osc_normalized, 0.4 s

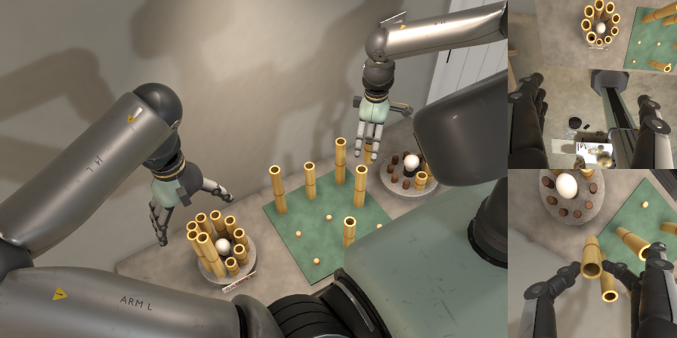R 584 -265 1051, -1 1 -100, -66 75 1, 25, tips 0 -24 145, 23 84 143, 0 19 146, -23 78 145. L 438 283 1294, 0 0 -100, 0 -100 0, 126, tips 0 76 145, 23 -74 147, 0 -74 147, -23 -74 147. Base. Camera -39 272 1953, 60 -17 -78, -44 -89 -15

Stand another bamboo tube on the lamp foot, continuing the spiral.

[0.038, -0.566, -0.079, 0.006, -0.007, 0.071, 0.83, 0.000, 0.000, 0.000, 0.000, 0.000, 0.000, 0.000, 0.000, 0.000, 0.000, 0.000, 0.000, 0.000, -0.002, 0.000, 0.000, 0.000, 0.000, -1.00, 0.000, 0.000, 0.000, 0.000, 0.000, 0.000, 0.000, 0.000, 0.000, 0.000, 0.000, 0.000, 0.000, 0.000, 0.000]
